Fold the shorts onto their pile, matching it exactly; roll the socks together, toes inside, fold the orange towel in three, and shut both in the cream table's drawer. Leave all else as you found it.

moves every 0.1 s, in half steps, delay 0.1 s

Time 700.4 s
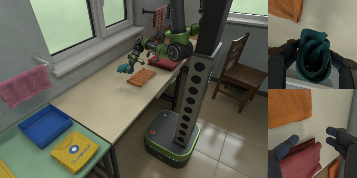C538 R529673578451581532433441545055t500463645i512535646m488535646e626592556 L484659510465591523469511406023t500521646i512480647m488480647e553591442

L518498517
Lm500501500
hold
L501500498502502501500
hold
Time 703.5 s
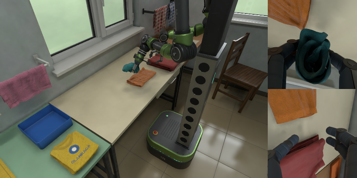C538 R536673576451581532433441545055t500463645i512535646m488535646e633592554 L492659511465590524468512406023t500520645i512480647m488480647e559591440

Lt500499501 B490496500
Lt500500501 B490496500
B490497500
B490497500
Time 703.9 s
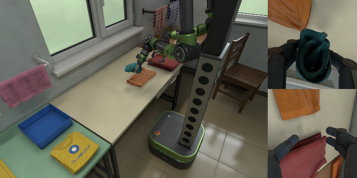C538 R541673575451581532433441545055t500463645i512535646m488535646e639592553 L498659510465590524468512406023t500520646i512480647m488480647e564591438

Lm500501499 B490497500
B491496500
B491497500
B492497500
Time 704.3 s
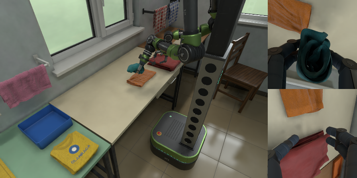C538 R545673574451581532433441545055t500463645i512535646m488535646e642592552 L502659508465590524468512406023t500521646i512480647m488481647e567591437

B492497500
B492497500
B493498500
Lt500499499 B494498500
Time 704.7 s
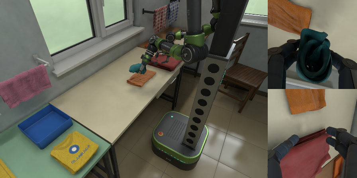C538 R549673573451581532433441545055t500463645i512535646m488535646e646592551 L505659508465590524468512406023t500521646i512480647m488481647e571591437

B495498500
B496498500
B497499500
B498499500
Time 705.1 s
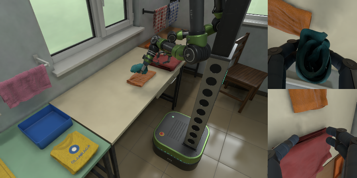C538 R552673573451581532433441545055t500463645i512535646m488535646e648592550 L508659507465590524468512406022t500520645i512480647m488481647e574591436

B498500500
hold
hold
B499499500
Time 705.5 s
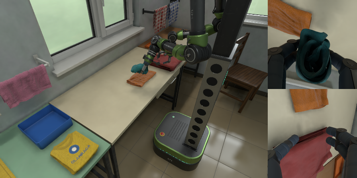C538 R552673572451581532433441545055t500463645i512535646m488535646e649592550 L508659507465590524468512406022t500520645i512480647m488481647e574591436

B498499500
Lt500500501 B496499500
B495498500
B495498500
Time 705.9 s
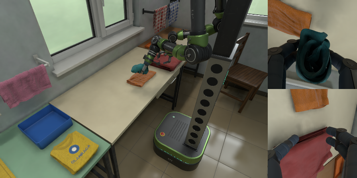C538 R553673572451581532433442545055t500463645i512535646m488535646e650592550 L509659507465591524468512406023t500520645i512480647m488481647e575591435

B494498500
B493498500
B492497500
Lt500500499 B492497500
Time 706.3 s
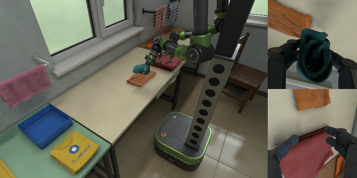C538 R556673571451581532433441545055t500463645i512535646m488535646e653592549 L512659506465590524468512406023t500521646i512480647m488481647e579591435

B491497500
B491497500
B491496500
Lm500500499 B490496500
